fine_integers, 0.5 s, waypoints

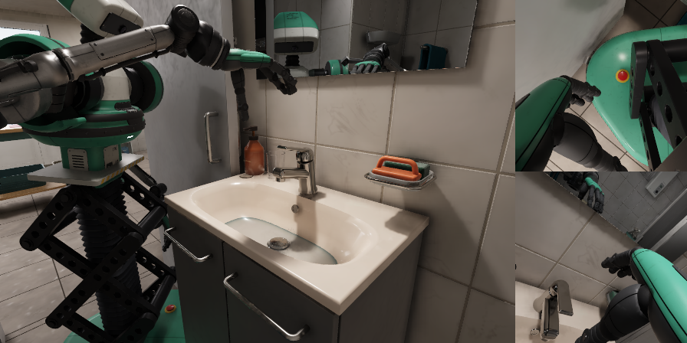R 510 -166 1129, 38 22 -90, 78 45 44, 96, tips 15 -12 123, 21 106 124, 4 106 125, -12 106 121, -28 104 102. L 23 193 552, -53 -45 -72, -68 -28 67, 96, tips 15 12 123, 21 -106 124, 4 -106 125, -13 -107 122, -28 -105 102. Camera 520 -786 1161, -5 95 -30, 100 4 -3
51000,-16556,112920,14234,24845,5735,9600,1469,-1181,12306,2099,10589,12415,380,10637,12534,-1228,10648,12148,-2807,10425,10229,2250,19259,55201,20501,-12472,-2998,9600,1528,1244,12295,2113,-10587,12416,406,-10633,12532,-1256,-10690,12154,-2820,-10453,10212

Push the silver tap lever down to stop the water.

done
